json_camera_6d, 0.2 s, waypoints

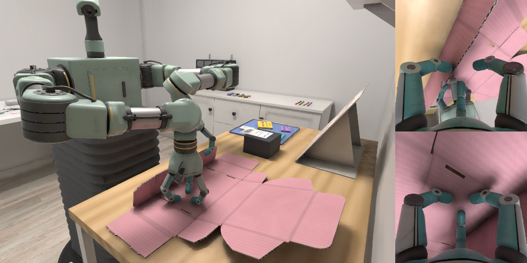R -31 188 651, 0 95 33, -79 -20 58, 34, tips 0 -26 133, 21 13 132, -21 13 132. L 1 87 742, 25 96 12, 91 -28 32, 44, tips 0 32 133, 23 -13 131, -28 -16 132. Base. Camera 396, 1 -94 -33
{"right": {"position": [-0.031, 0.188, 0.651], "rotation": [-0.613, 0.258, -0.746, -0.790, -0.198, 0.580], "gripper": 0.034, "thumb": [0.000, -0.026, 0.133], "index": [0.021, 0.013, 0.132], "middle": [-0.021, 0.013, 0.132]}, "left": {"position": [0.001, 0.087, 0.742], "rotation": [-0.339, -0.032, 0.940, 0.907, -0.277, 0.318], "gripper": 0.044, "thumb": [0.000, 0.032, 0.133], "index": [0.023, -0.013, 0.131], "middle": [-0.028, -0.016, 0.132]}, "base": [0.000, 0.000, 0.000]}

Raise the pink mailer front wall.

{"right": {"position": [-0.033, 0.201, 0.655], "rotation": [-0.613, 0.253, -0.749, -0.790, -0.207, 0.577], "gripper": 0.058, "thumb": [0.000, -0.033, 0.137], "index": [0.034, 0.019, 0.138], "middle": [-0.034, 0.018, 0.139]}, "left": {"position": [-0.018, 0.088, 0.759], "rotation": [-0.340, -0.037, 0.940, 0.907, -0.277, 0.317], "gripper": 0.045, "thumb": [0.000, 0.032, 0.133], "index": [0.024, -0.014, 0.132], "middle": [-0.028, -0.016, 0.132]}, "base": [0.000, 0.000, 0.000]}
